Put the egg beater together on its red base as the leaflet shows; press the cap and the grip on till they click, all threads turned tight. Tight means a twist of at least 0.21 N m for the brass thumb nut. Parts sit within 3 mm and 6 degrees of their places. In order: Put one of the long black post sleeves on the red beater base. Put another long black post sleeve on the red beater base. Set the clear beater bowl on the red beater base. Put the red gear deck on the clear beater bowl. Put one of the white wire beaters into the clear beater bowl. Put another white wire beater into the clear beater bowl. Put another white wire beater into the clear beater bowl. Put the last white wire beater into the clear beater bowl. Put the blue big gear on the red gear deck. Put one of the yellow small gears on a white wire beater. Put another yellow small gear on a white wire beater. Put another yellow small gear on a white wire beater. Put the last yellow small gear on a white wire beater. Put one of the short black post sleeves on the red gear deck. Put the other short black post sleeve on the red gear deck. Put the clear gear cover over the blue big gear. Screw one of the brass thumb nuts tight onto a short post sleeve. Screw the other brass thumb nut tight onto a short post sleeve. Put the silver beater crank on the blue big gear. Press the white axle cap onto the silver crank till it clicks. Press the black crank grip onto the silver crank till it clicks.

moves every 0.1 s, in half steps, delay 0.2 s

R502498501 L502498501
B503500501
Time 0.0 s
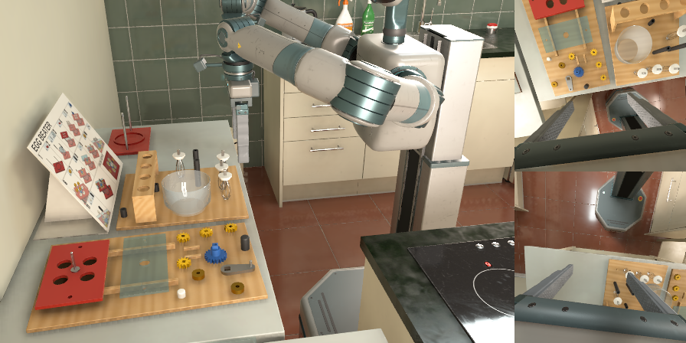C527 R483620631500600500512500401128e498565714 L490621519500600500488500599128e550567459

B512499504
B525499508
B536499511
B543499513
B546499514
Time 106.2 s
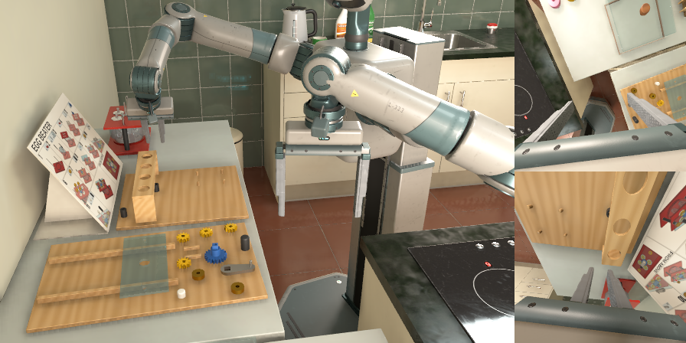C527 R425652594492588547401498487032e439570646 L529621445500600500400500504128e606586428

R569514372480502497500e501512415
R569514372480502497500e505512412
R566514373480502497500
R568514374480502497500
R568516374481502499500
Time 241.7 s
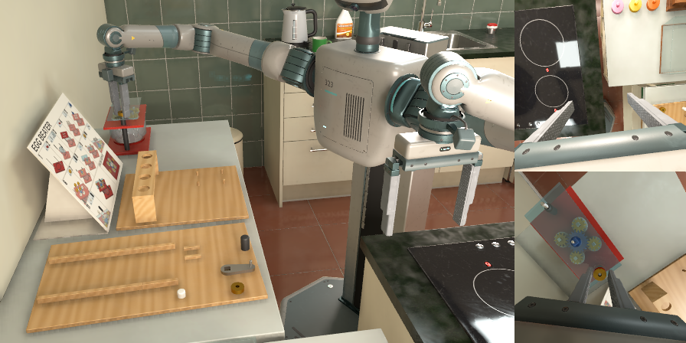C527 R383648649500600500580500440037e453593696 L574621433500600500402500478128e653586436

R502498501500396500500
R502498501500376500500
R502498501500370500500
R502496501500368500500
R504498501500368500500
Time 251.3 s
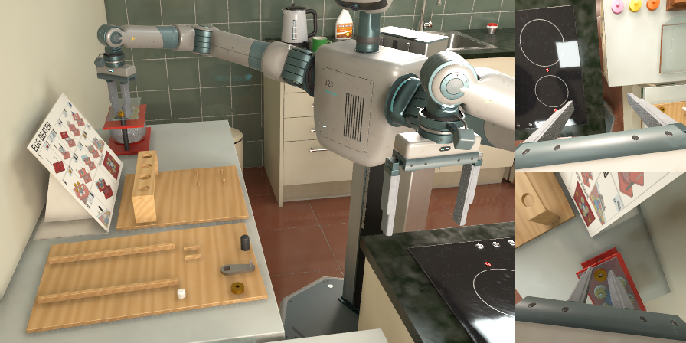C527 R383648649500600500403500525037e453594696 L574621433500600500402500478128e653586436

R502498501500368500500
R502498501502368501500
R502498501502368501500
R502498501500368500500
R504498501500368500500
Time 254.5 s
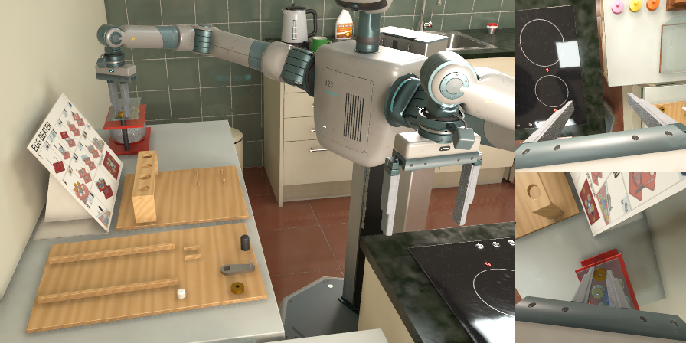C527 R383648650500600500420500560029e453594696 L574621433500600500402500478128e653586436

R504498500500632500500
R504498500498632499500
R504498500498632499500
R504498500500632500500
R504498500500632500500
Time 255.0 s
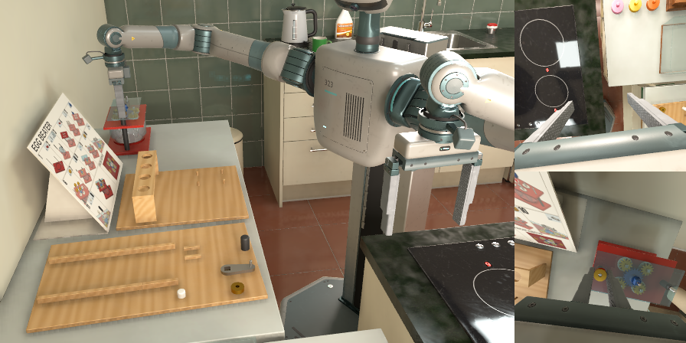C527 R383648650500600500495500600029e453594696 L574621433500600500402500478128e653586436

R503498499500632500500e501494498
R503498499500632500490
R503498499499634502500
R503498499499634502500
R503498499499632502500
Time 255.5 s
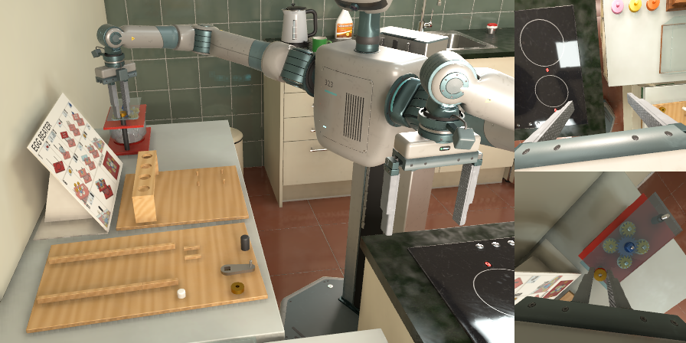C527 R383648650500600500586500551029e453594696 L574621433500600500402500478128e653586436

R503498499497632501500
R503498499497632501500
R503498499497626501500e502496501
R503498499500588500500
R503498499500548500500
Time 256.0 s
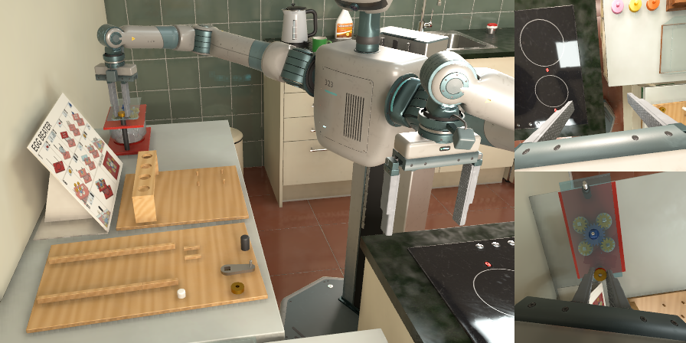C527 R383648650500600500591500458029e453594697 L574621433500600500402500478128e653586436

hold
hold
hold
hold
R503498499500498500510
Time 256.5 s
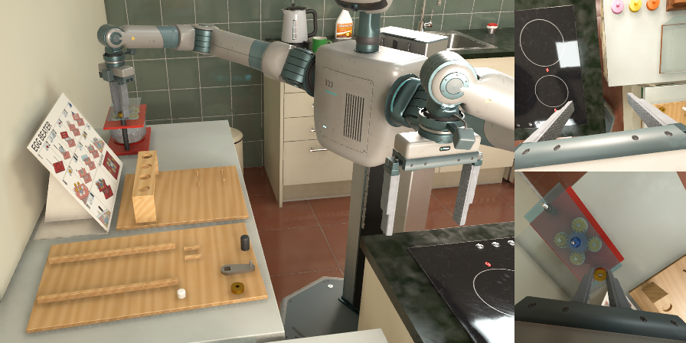C527 R383648650500600500580500439029e453594697 L574621433500600500402500478128e653586436

R503498499500498500508
hold
hold
R504498501500476500500
R504498501500434500500
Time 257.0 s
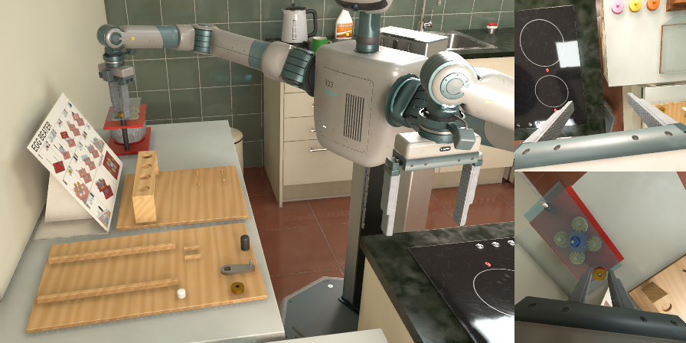C527 R383648649500600500580500440037e453593696 L574621433500600500402500478128e653586436

R502498501500398500500
R502498501500376500500
R502496501500370500500
R502498501500368500500
R501498503500368500500e501492498
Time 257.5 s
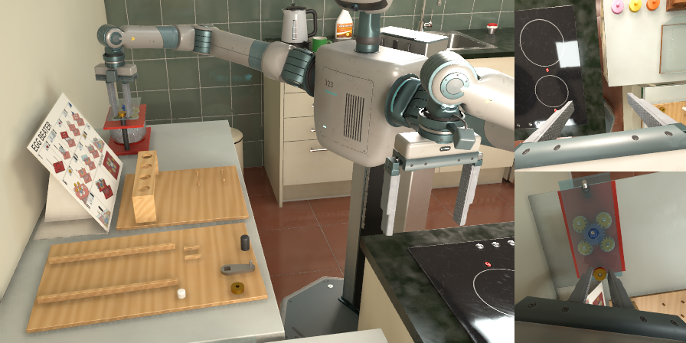C527 R383648649500600500600500505037e453594696 L574621433500600500402500478128e653586436

R502498501499368502500
R502496501499368502500
R504498501500368500500
R502498501500368500500
R502498501500368500500
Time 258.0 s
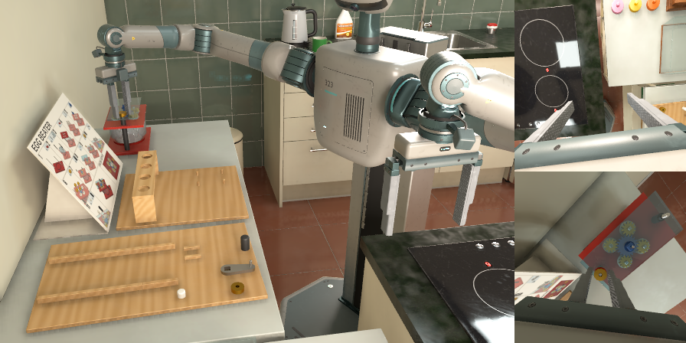C527 R383648650500600500552500585037e453594697 L574621433500600500402500478128e653586436

R502498501500368500500
R502498501500368500500
R502498501502368501500
R502498501500368500500e499496497
R502498501500368500500
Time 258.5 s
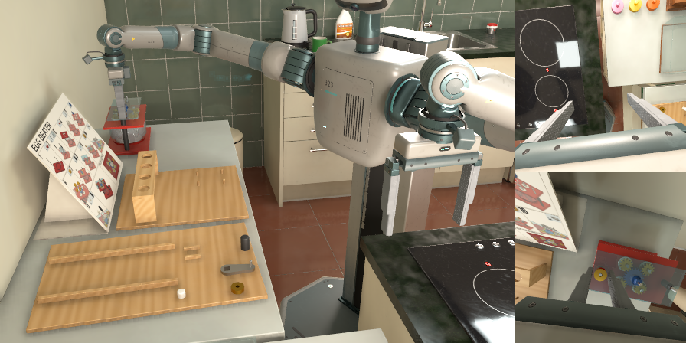C527 R383648650500600500458500591037e453594696 L574621433500600500402500478128e653586436

R502498501500368500500
R502496501500368500500
R502498501500366500500
R502498501500366500500e499496497
R502498501500368500500
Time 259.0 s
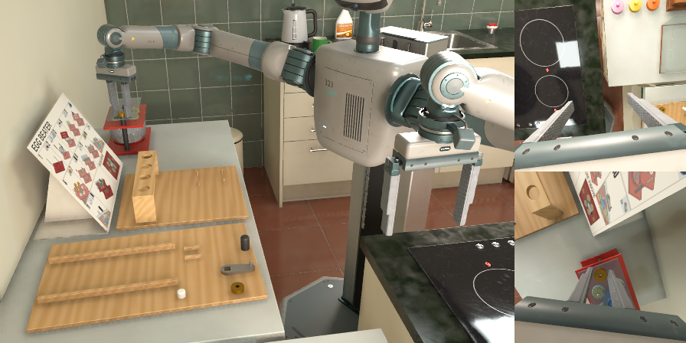C527 R383648650500600500401500515037e453594696 L574621433500600500402500478128e653586436

R502496501500368500500
R504498501500368500500
R504500501500368500500
R502498501500368500500
R502498501500368500500e499496497
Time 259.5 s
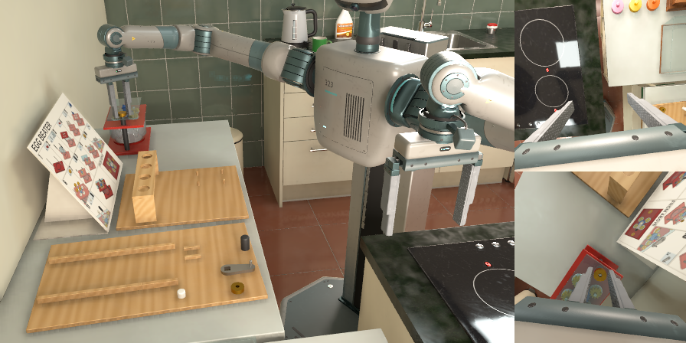C527 R383649650500600500432500426037e453594697 L574621433500600500402500478128e653586436

R502498501502368501500
R503496499500392500500
R502498501500432500500
R502498501
hold
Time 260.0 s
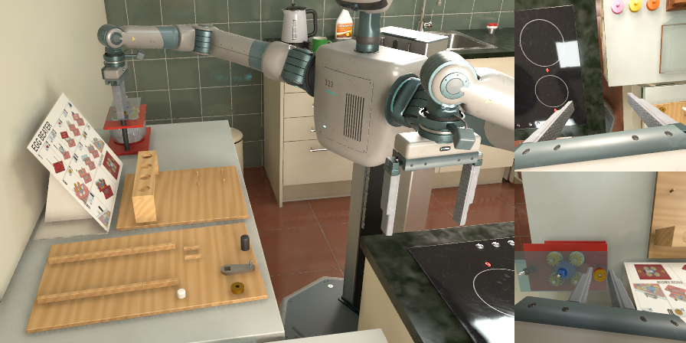C527 R383648650500600499513499401037e453594697 L574621433500600500402500478128e653586436

hold
hold
R502498501500500500484
hold
hold
hold
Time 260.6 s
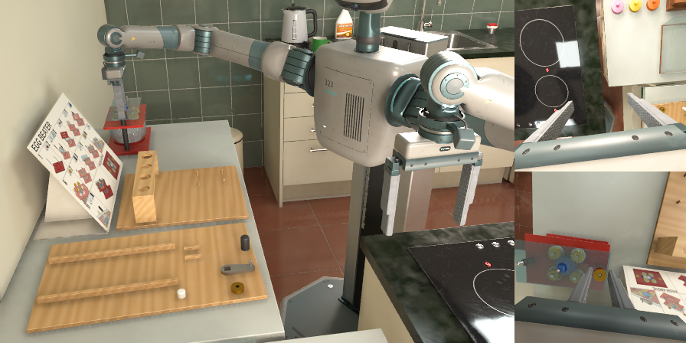C527 R383649650500600500514500401029e453594697 L574621433500600500402500478128e653586436

R503498499500524500500
R503498499500566500500
R503498499500604500500
R503498499500624500500
R503498499500630500500e501494498
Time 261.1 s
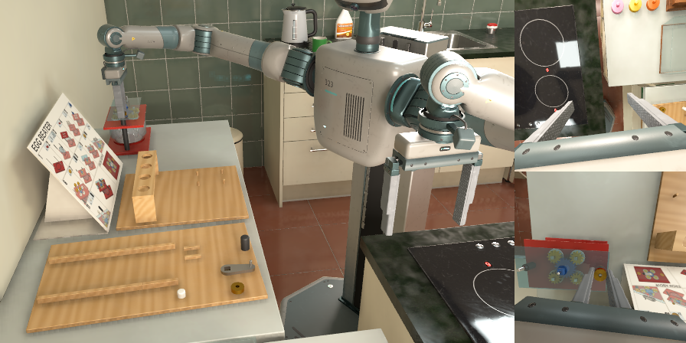C527 R383649650500600500493500400029e453594696 L574621433500600500402500478128e653586436

R503498499500632500500
R502498501500634500500
R502498501500634500500
R503498499500634500500
R503498499500632500500
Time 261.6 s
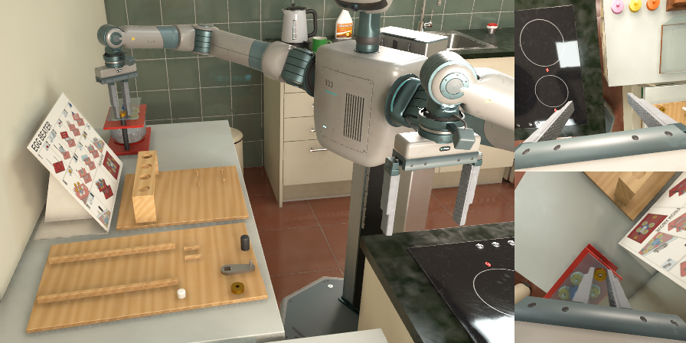C527 R383649650500600500409500458029e453594696 L574621433500600500402500478128e653586436

R503498499500632500500e501492498
R503498499500632500500
R503498499500634500500
R504498500500634500500
R504498500499634502500
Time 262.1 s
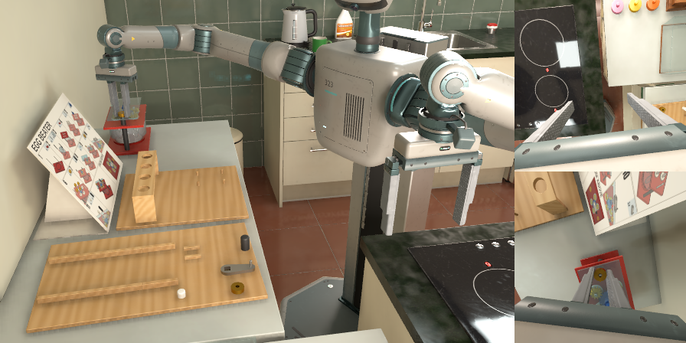C527 R383649650500600500410500544029e453593696 L574621433500600500402500478128e653586436

R504498500499632502500
R504496500499632502500
R504498500500634500500
R503496499498634499500e499496497
R503498499500634500500
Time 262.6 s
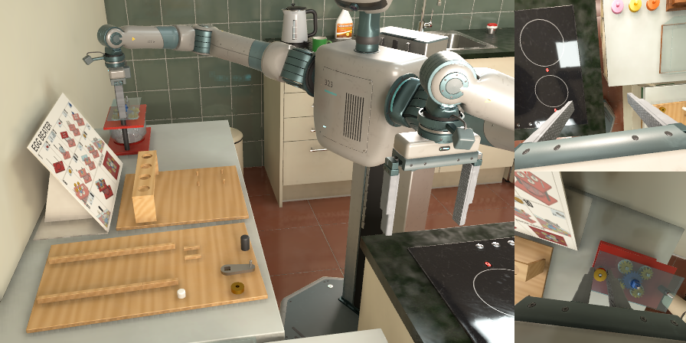C527 R383649650500600500497500600028e453594697 L574621433500600500402500478128e653586436

R503498499500610500500
R502498501500568500492
R502498501500532500490
R502496501500512500490
R502496501500504500490
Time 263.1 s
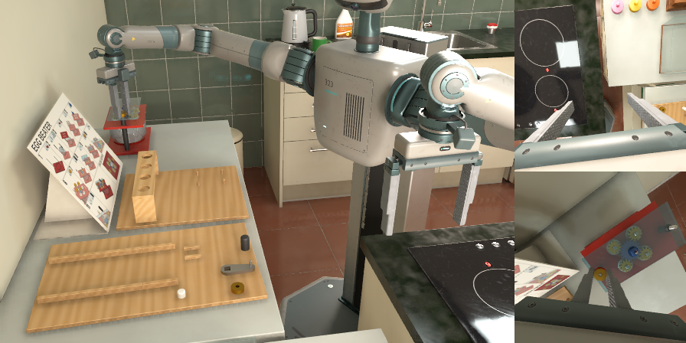C527 R383649650500600500559500581029e453594696 L574621433500600500402500478128e653586436

hold
hold
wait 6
R502496501499540502500
R502496501499572502500
R502496501500570500500
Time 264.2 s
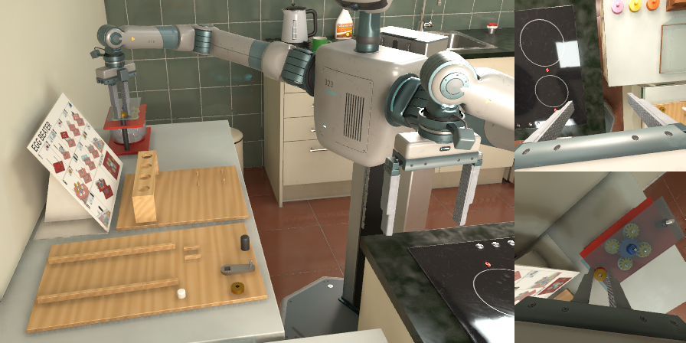C527 R383649650500600500564500576029e453594696 L574621433500600500402500478128e653586436

R502496501500542500500
hold
hold
hold
hold
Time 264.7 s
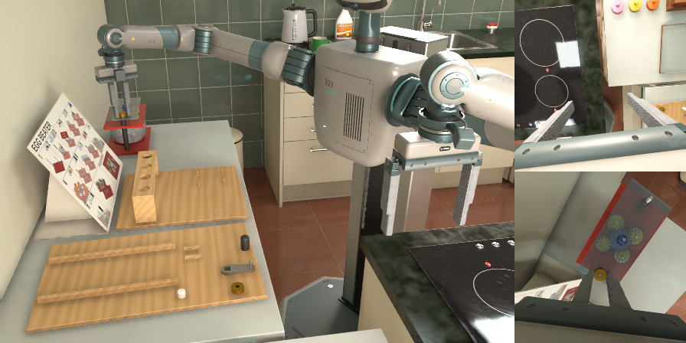C527 R383649650500600500585500553029e453594697 L574621433500600500402500478128e653586436

R504496501500538500500
R504496501500572500500
R504496501500568500500e501490498
hold
R502496501500516500500
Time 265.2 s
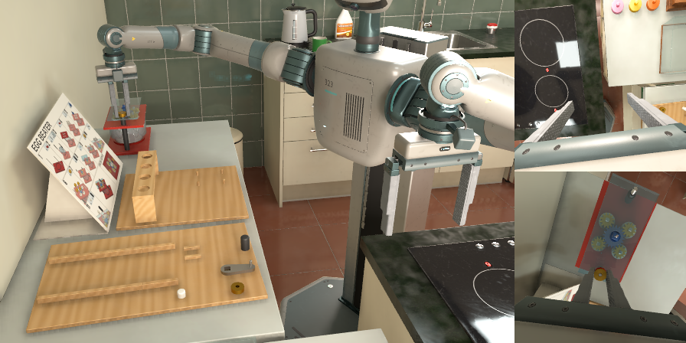C527 R383648649500600500597500525028e453594697 L574621433500600500402500478128e653586436

hold
hold
hold
R504498501500546500500
R504498501500590500500
R504498501498622499500
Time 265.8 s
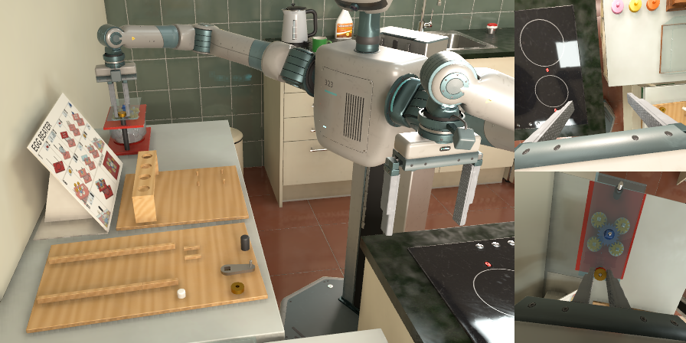C527 R383648650500600500598500521028e453593697 L574621433500600500402500478128e653586436

R504498501498626499490
R504498501500592500500
hold
R504498501500518500500
hold
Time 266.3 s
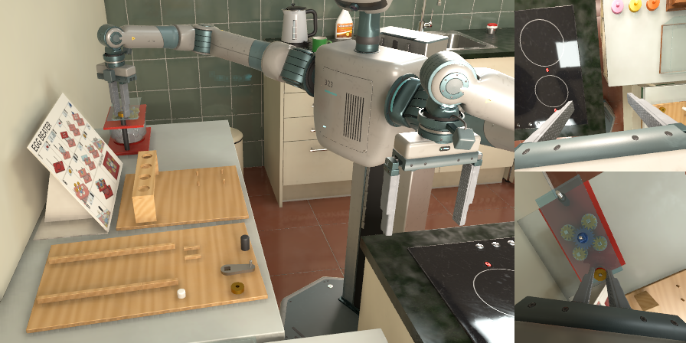C527 R383648650500600500586500449029e453594697 L574621433500600500402500478128e653586436

hold
hold
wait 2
R503496499500502500514
hold
hold
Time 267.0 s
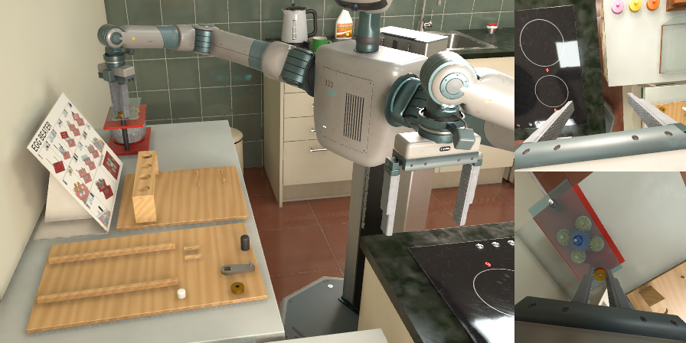C527 R383648650500600500584500446029e453594697 L574621433500600500402500478128e653586436

R502498501
R502486501
R503466499500498500500
R514448480500488500500
R533442446500474500500
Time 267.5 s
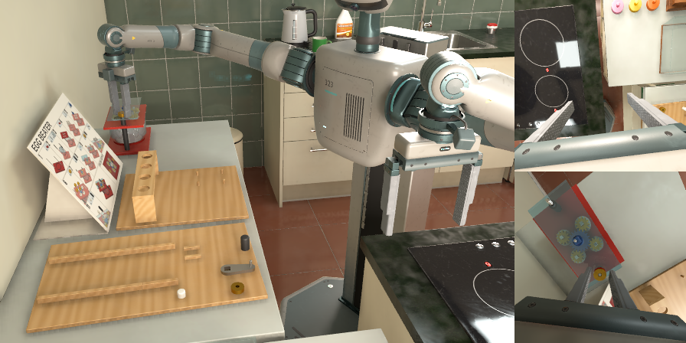C527 R383646650500600500584500446042e453593696 L574621433500600500402500478128e653586436

R553452415500462500500
R565468394500456500500e482478474
R571484383500454500500e481478472
R572494380500452500500e475478463
R574502380501452498500e473478458
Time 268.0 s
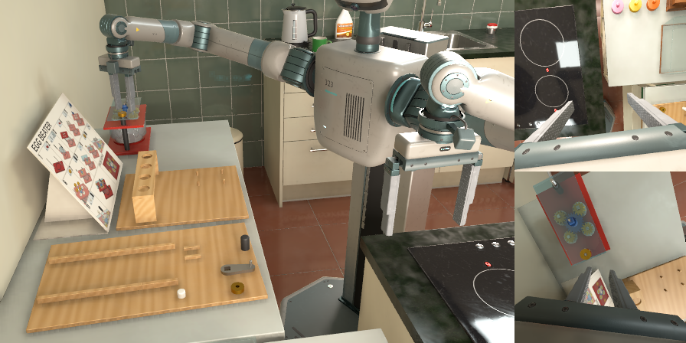C527 R393638632499600500595501469042e451590693 L574621433500600500402500478128e653586436

R574506380499452497500e469476450
R572508380499452497500e469474446
R572510380498452499500
R572512380498452499500
R572514380498454499500
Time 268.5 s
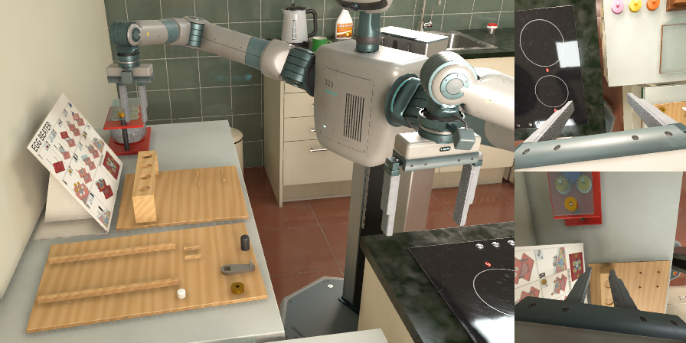C527 R409639604499600500600501508042e444584682 L574621433500600500402500478128e653586436

R572516380498454499500
R572518380498454499500e464476408
R573518382499452497500
R573518382499452497500
R571518381498452499500
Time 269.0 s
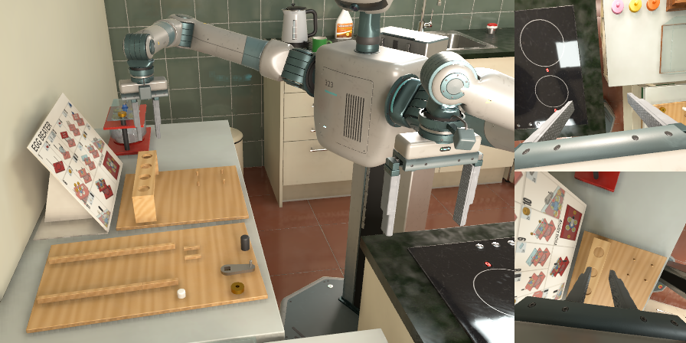C527 R423643580500600500592500538042e436580664 L574621433500600500402500478128e653586436

R571520381498452499500
R571520383498452499500e479490379
R571522383500454500500e484490377
R571522383498454499500e490494371
R571524383498454499500
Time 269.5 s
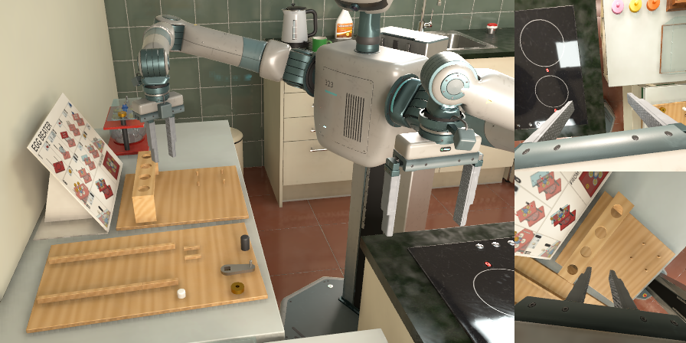C527 R438647554500600500573500568042e431577639 L574621433500600500402500478128e653586436

R571524383498452499500
R569526383498452499500
R571526383498452499500
R570526385498454499500
R568526384497454501500
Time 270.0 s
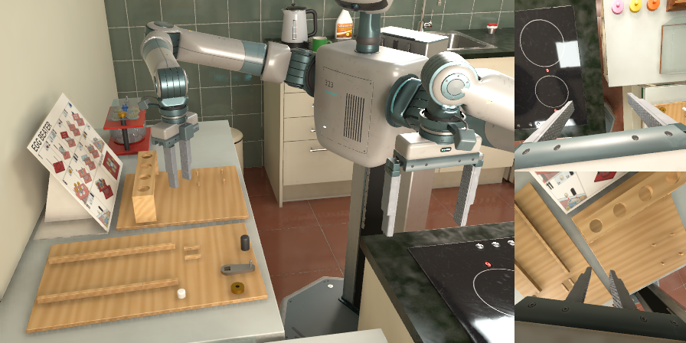C527 R453653529500600501545499589042e431578611 L574621433500600500402500478128e653586436

R568526384497452501500e536518368
R568528384498452499500e543518371
R570530385498452499500e549524373
R570532385498454499500
R570530385497454501500
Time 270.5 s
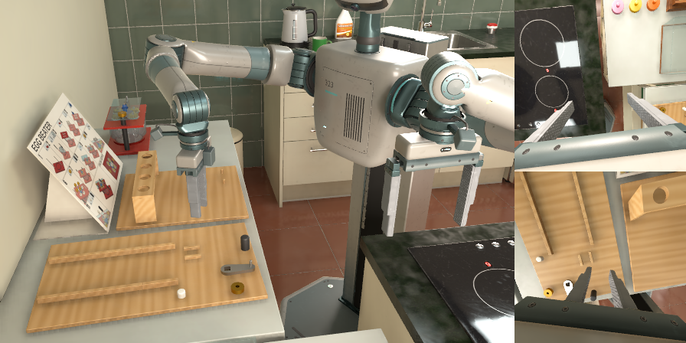C527 R467659503501600501511499599042e439582583 L574621433500600500402500478128e653586436

R568532384497454501500
R568532386497452501500
R567536388497452501500
R566536390498454499500
R559534403498460499500
